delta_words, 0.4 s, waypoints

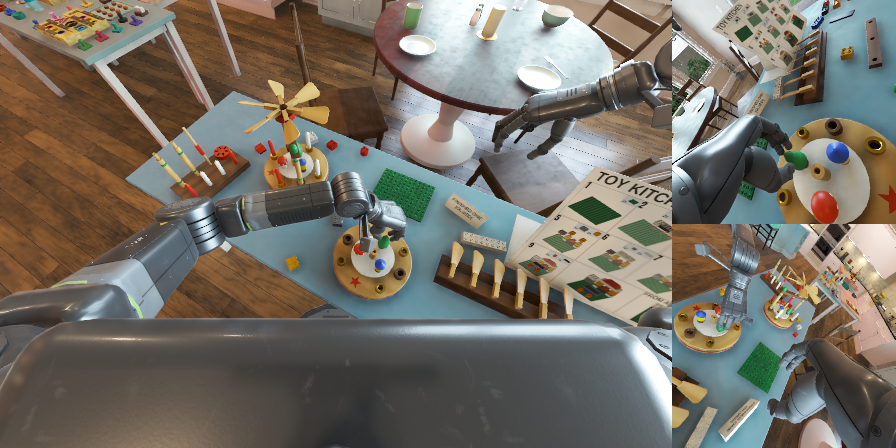R 378 374 375, 0 100 0, -91 0 42, 51, tips 15 14 124, 24 79 125, 6 80 125, -10 40 66, -21 39 60. L 132 593 274, 0 100 0, -99 0 -14, 19, tips 14 -32 123, 24 -65 125, 6 -65 125, -10 -41 57, -22 -41 52. Base. Head 0 62. Camera 706, 0 88 47, 100 0 0

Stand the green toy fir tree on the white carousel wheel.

R right 0 tipaway 0 open 1t500500500i500500500r500500499l500500500 L right 0 open 11t501507501i500496500m500496500r500501508l501502506 B500500500
